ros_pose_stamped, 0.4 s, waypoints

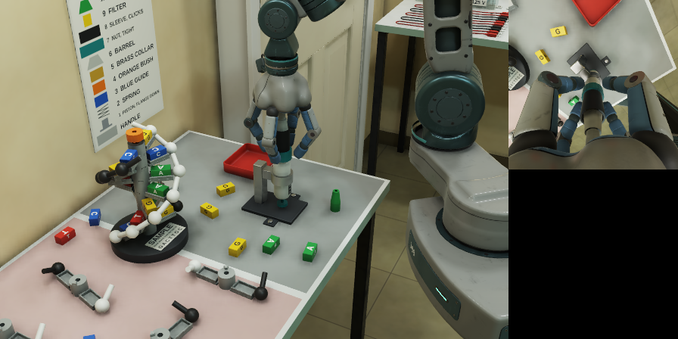R 334 -288 148, 0 0 -100, -82 57 0, 48, tips 0 -33 157, 34 0 158, 0 33 157, -34 0 158. Base. Camera 563 723 727, -14 -84 -52, -98 19 -3
pose: {position: {x: 0.3336, y: -0.2884, z: 0.1485}, orientation: {x: 0.466, y: -0.885, z: 0.000, w: 0.001}}
gripper: {position: 0.0476}
thumb: {thumb_x: 0.0000, thumb_y: -0.0332, thumb_z: 0.1569}
index: {index_x: 0.0339, index_y: 0.0000, index_z: 0.1577}
middle: {middle_x: 0.0000, middle_y: 0.0334, middle_z: 0.1572}
ring: {ring_x: -0.0339, ring_y: 0.0000, ring_z: 0.1575}
base: {forward: 0.0000, left: 0.0000, turn_left: 0.000}

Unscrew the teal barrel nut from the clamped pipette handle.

pose: {position: {x: 0.3332, y: -0.2883, z: 0.1479}, orientation: {x: 0.085, y: -0.996, z: 0.000, w: 0.001}}
gripper: {position: 0.0477}
thumb: {thumb_x: 0.0000, thumb_y: -0.0332, thumb_z: 0.1579}
index: {index_x: 0.0340, index_y: 0.0000, index_z: 0.1577}
middle: {middle_x: 0.0000, middle_y: 0.0340, middle_z: 0.1572}
ring: {ring_x: -0.0340, ring_y: 0.0000, ring_z: 0.1575}
